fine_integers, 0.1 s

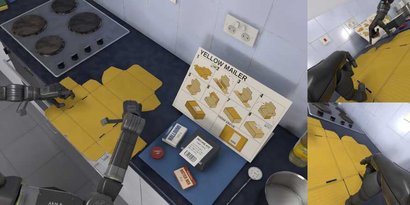R 572 -211 58, 12 25 -96, 71 66 26, 72, tips 15 -13 123, 16 104 124, 6 44 74, -10 40 66, -21 39 59. L 454 34 54, 48 -36 -80, -64 47 -60, 28, tips 15 -16 109, 16 -76 108, 6 -44 74, -10 -40 66, -21 -39 59. Base. Camera 99 -774 1108, 46 40 -80, 67 -75 1
57192,-21142,5832,12222,28502,4337,7164,1520,-1258,12261,1553,10441,12418,598,4371,7432,-997,4014,6609,-2148,3905,5939,45405,3444,5411,-12356,24473,-8235,2847,1547,-1636,10860,1621,-7613,10823,632,-4352,7385,-976,-4016,6557,-2139,-3910,5943,0,0,0

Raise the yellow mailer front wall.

55988,-18948,5095,10634,30359,3574,7184,1526,-1264,12259,1573,10542,12353,599,4328,7429,-1001,4014,6566,-2078,3858,5952,40553,124,4749,-11326,24843,-8822,2753,1647,-1736,10660,1621,-7713,10723,632,-4352,7485,-978,-4101,6601,-2115,-3919,5947,2,2,3
